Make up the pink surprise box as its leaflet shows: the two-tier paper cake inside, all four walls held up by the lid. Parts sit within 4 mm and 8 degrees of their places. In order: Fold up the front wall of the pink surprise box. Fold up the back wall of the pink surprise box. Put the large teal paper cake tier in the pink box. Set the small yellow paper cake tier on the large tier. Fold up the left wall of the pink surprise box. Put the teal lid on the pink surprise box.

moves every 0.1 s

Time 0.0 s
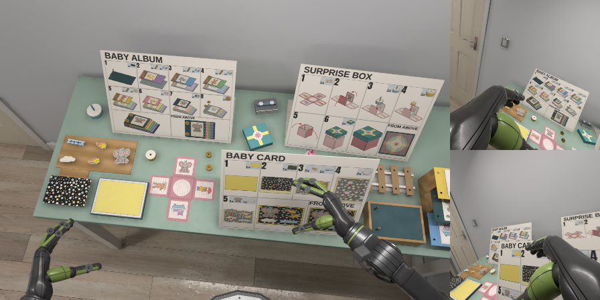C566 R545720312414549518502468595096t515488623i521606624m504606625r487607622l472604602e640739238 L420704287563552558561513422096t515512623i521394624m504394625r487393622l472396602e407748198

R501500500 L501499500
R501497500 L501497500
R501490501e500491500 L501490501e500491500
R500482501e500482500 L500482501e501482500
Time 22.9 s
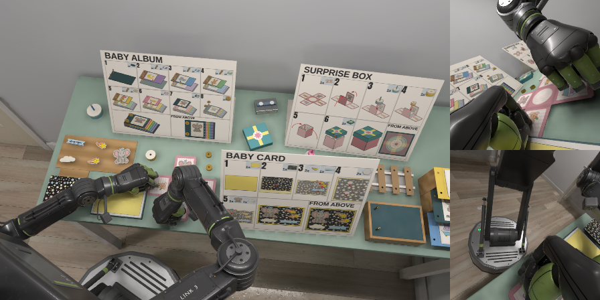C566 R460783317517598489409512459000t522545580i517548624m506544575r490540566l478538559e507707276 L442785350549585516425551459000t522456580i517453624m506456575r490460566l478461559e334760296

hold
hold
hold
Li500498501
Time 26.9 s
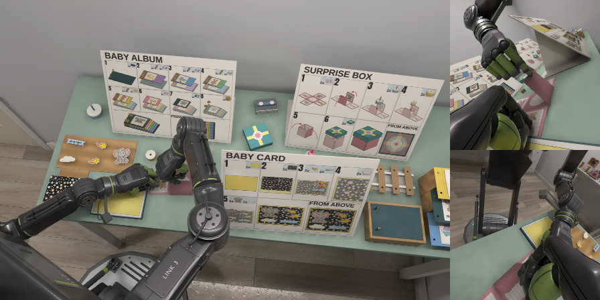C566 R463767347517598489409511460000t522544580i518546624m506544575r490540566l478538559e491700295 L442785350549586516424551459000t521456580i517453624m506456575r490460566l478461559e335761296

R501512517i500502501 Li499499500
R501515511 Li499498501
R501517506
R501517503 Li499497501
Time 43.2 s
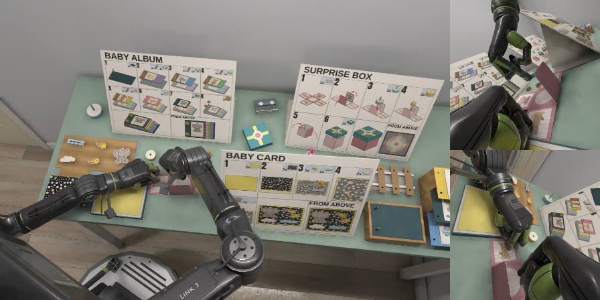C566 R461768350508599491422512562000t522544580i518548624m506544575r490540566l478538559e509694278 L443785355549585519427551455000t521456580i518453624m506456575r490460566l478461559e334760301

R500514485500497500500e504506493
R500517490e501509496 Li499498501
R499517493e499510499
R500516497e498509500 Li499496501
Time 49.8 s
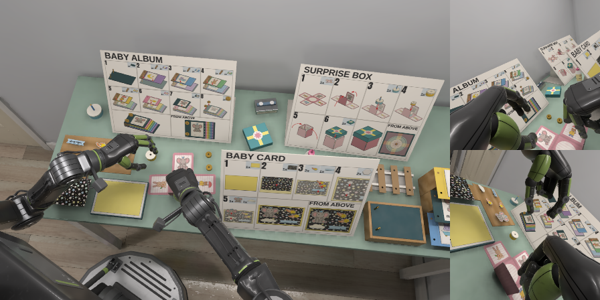C566 R466757335494599516453483587000t522544580i517548625m506544575r490540566l478538559e522692248 L445735354549587506450534420035t515477624i524428625m506427625r490460566l478461559e353758319

R505503485509515504500 L517460490488488499500t500498500i500505500m500505500e545476542
R505504485509514504500 L526476486488488499500t501495499i500503499m500503499r500500499e543476532
R505504486509514504500 L533494483487488498500t500499500i500502500m500502500e537480521
R505504486509514504500 L530515484487488498500t501492498i500504499m500504499e520488512
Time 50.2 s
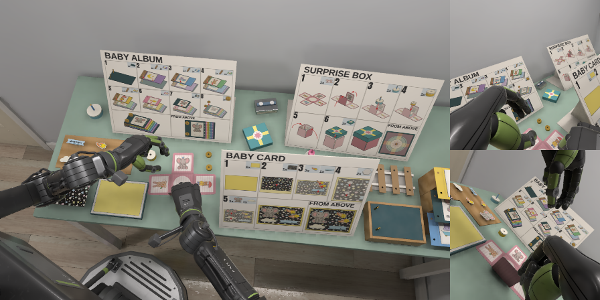C566 R468759329492595530475469592000t522544580i517548625m506544575r490540566l478538559e522704233 L458728347551586500467520407029t515474624i524430625m506430625r490460566l478461559e371748333

R505504486509514504500 L521532488488487498500t500502501i500500501m500501501e504495506
R504504487509514504500 L511541493488487498500e494505495
R503505487509515504500 L506544497487487498500t499504501r500500501e492513483
R503506487509514504500 L503543499488488497500
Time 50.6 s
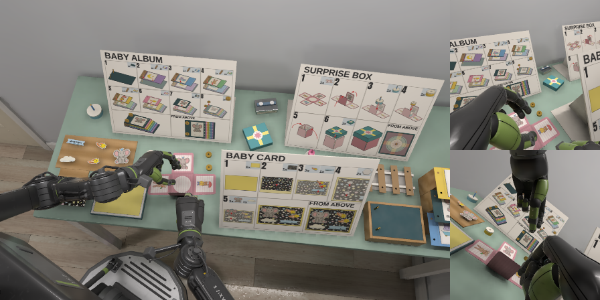C566 R471761324494589544498456590000t522544580i517548625m506544575r490540566l478538559e517714220 L463747345554584495487502401030t515475625i524431626m506431626r490460566l478461559e371750331

R503507488509513504500 L501542499489489498500
R502504492506509503500 L499535499491490498500
L498527500493492498500
L498515501496496499500
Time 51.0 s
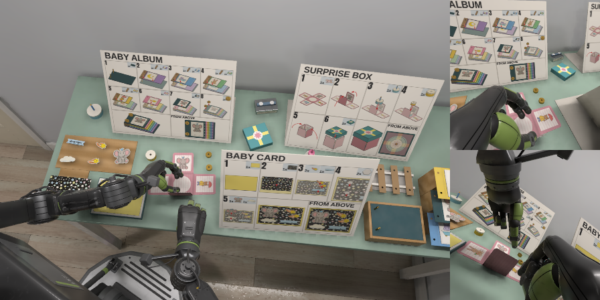C566 R472763321496586551509450586000t522544580i518548625m506544575r490540566l478538559e513719213 L463761344557581492500490400030t515476624i524431626m506431626r490460566l478461559e367755322

R499500501
hold
hold
L499499499500500500500
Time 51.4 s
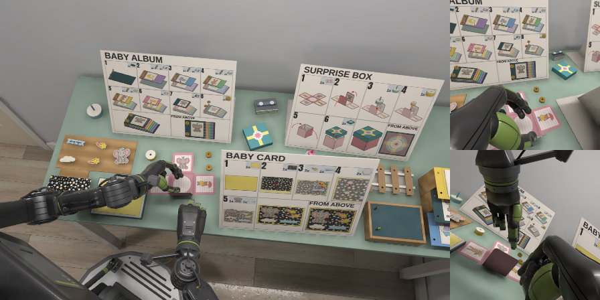C566 R472763322496586551509450586000t522544580i517548625m506544575r490540566l478538559e513719213 L463762345557581492500490401030t515476624i524431626m506431626r490460566l478461559e367755321

hold
hold
R498499500
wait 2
L498507500e497500501
L498516500e493502499
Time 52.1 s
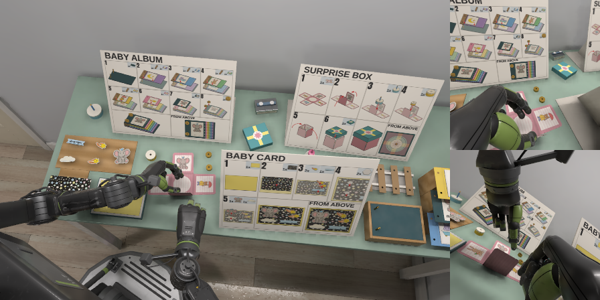C566 R472763322496586551509450586000t522544580i517548625m506544575r490540566l478538559e513719213 L463763345557582492500490401030t515476624i524431626m506431626r490460566l478461559e366755321

L498520500e492503497
L498518500e493502497
L498515501
L498516501500499501500t498494499
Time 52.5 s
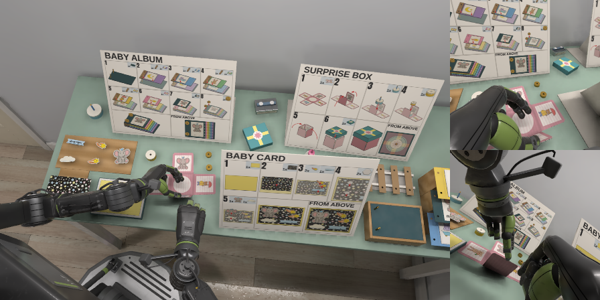C566 R471763321496586551509449586000t522544580i517548625m506544575r490540566l478538559e513719213 L463769344558581491499489401040t518485625i524431626m506431626r490460566l478461559e363756320

L499513503t497488499
Lt499496500
hold
Lt500501500
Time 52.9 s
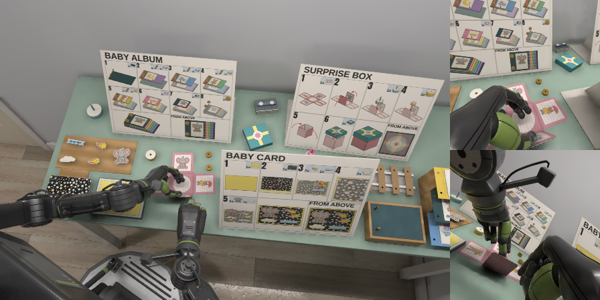C566 R472763322496586551509450586000t522544580i517548625m506544575r490540566l478538559e513719213 L463773345557582492501490401029t515475625i524431626m506431626r490460566l478461559e363757319

hold
hold
hold
L498498500
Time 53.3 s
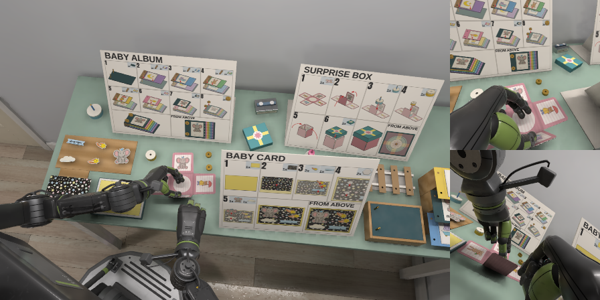C566 R472763322496586551509450586000t522544580i517548625m506544575r490540566l478538559e513719213 L463773345557582492501490401030t514475624i524431626m506431626r490460566l478461559e363757319

hold
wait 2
Lt500495500i500507500m500506500
hold
Lt500495500i500507500m500506500
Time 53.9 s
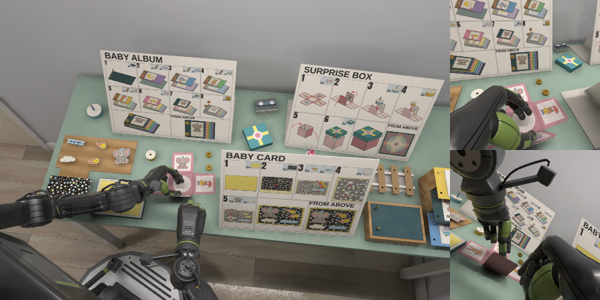C566 R472763322496586551509450586000t522544580i517548625m506544575r490540566l478538559e513719213 L462773345557582492501490401022t515472624i524435626m506435626r490460566l478461559e363757319

Lt500495500i500507500m500506500
Lt500496500i500507500m500506500
Lt500495500i500507499m500506499
Lt500495500i500508499m500506499
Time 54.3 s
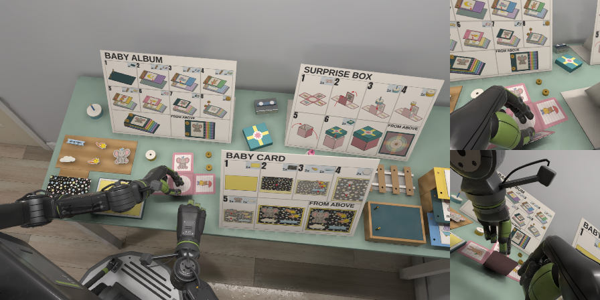C566 R472763322496586551509450586000t522544580i517548625m506544575r490540566l478538559e513719213 L462773345557582492501490401009t515467624i524443626m506442626r490460566l478461559e363757319

Lt500495500m500506500
Lt500495500i500504500
Lt500495500m500504500
Lt500495500
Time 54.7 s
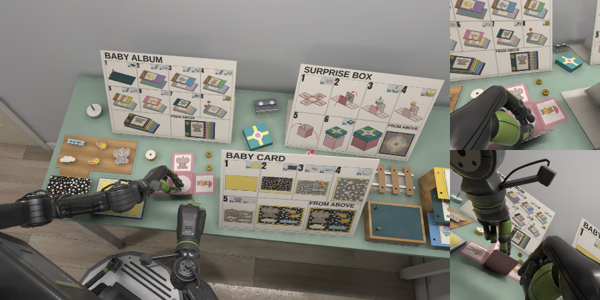C566 R472763322496586551509450586000t522544580i517548625m506544575r490540566l478538559e513719213 L462773345557582492501490401000t515461625i524449626m506448626r490460566l478461559e363757319

L500498500t500497499i499502499
L502497497500501500500t501493498i499504499m500504499r500500498l501500499
L503498492500503500500t501489496i498505498m499506497r500500497l501500497
L502499488500505500500t501496499i500502500m500502499r500500497
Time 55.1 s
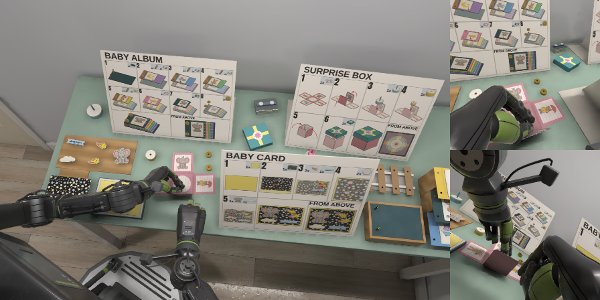C566 R472763322496586551509450586000t522544580i517548625m506544575r490540566l478538559e513719213 L463772343557582491499490401000t515459624i524450625m506450625r490460565l479461558e363757319

L500499487500505499500t500497499r500500497
L498498488500504499500t501497499i500502499r500500497l500500498
L498499488500503500500t500497499i499502499r500499498l500499498
L497499487500505500500l500499499
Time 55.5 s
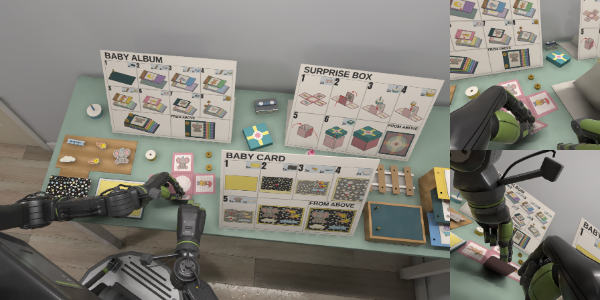C566 R472763322496586551509450586000t522544580i517548625m506544575r490540566l478538559e513719213 L464772338556582487492490401000t515459624i524450625m507450625r490460561l479460555e362757318

L496499485500508500500t500496499
L495499488500512500500
L495499494500515500500e486495517
L495499499500516499500e485492521
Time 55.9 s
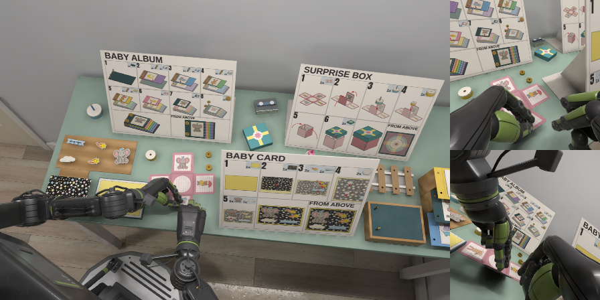C566 R472763322496586551509450586000t522544580i517548625m506544575r490540566l478538559e513719213 L462772333553582478476490404000t515459624i523450625m507450625r490459561l479460555e358756322

L495499500500516499500
L495498500500515500500
L495499501500515500500
L496499503500514499500
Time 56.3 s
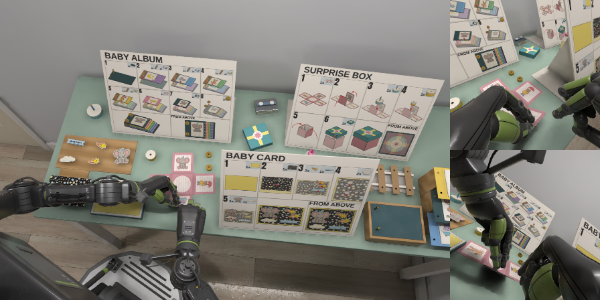C566 R472763322496586551509450586000t522544580i517548625m506544575r490540566l478538559e513719213 L460772333547582466454490412000t515459624i523450625m507450625r490459561l479460555e353753330

L496499503500514500500
L496499503500514500500
L496500503500514500500
L495500503500514500500
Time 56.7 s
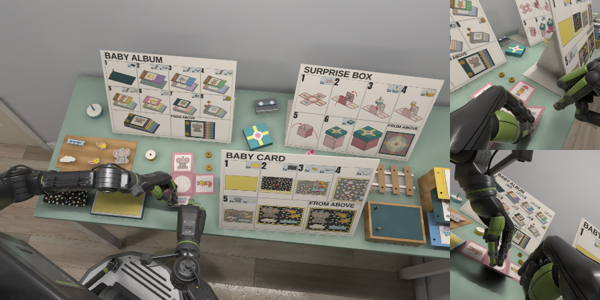C566 R472763322496586551509450586000t522544580i517548625m506544575r490540566l478538559e513719213 L459772334538582457437489423000t515459624i523450625m507450625r490459561l479460555e350748337

L495499504500515500500
L496499505500515499500
L496499506500515499500
L496499505500515500500
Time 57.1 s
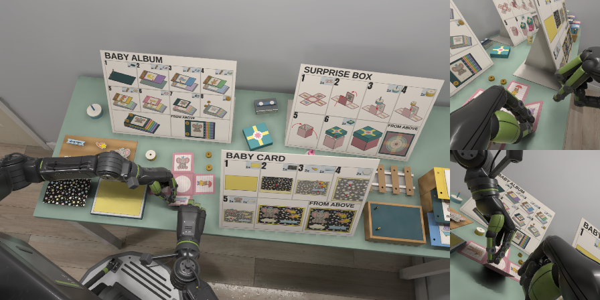C566 R472763322496586551509450586000t522544580i517548625m506544575r490540566l478538559e513719213 L457773336528581449421490440000t515459624i523450625m507450625r490459561l479460555e348742344

L496499505500515500500
L497500504500512500500
L498500502
L499500500t501495498i499503499m499503499
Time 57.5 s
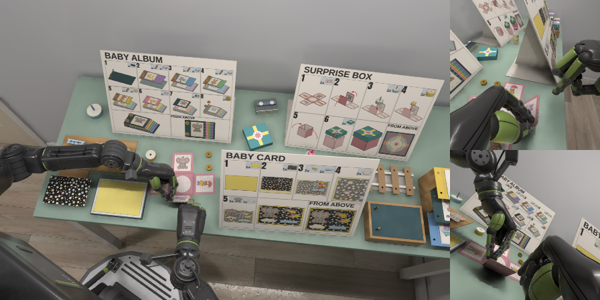C566 R472763322496586551509450586000t522544580i517548625m506544575r490540566l478538559e513719213 L456773338519581445412489453000t515459624i523450625m507450625r490459561l479460555e349738348

Lt501491496i499505498m499505497r500499499l500500499
Lt501489496r500499498l500499498
Li499505498m500505497r500500497
Lr499500497l500499498
